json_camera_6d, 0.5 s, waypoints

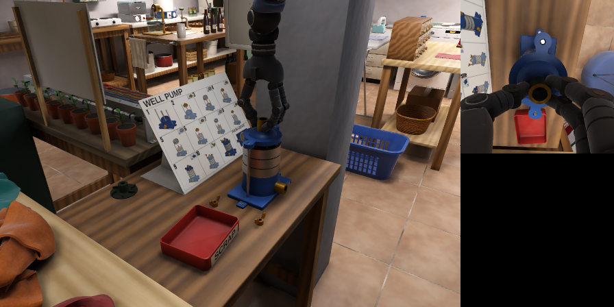R 86 -87 893, 2 90 44, 83 23 -51, 19, tips 0 -21 176, 15 21 177, -15 19 178. Base. Camera 554, -1 -89 -46
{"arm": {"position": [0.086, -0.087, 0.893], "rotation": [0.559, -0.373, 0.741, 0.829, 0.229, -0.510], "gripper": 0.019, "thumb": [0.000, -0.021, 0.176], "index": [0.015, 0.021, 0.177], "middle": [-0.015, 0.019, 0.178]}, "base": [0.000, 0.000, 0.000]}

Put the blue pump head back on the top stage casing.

{"arm": {"position": [0.086, -0.078, 0.897], "rotation": [0.559, -0.374, 0.740, 0.829, 0.229, -0.510], "gripper": 0.005, "thumb": [0.000, -0.002, 0.167], "index": [0.015, 0.006, 0.171], "middle": [-0.015, 0.005, 0.172]}, "base": [0.000, 0.000, 0.001]}
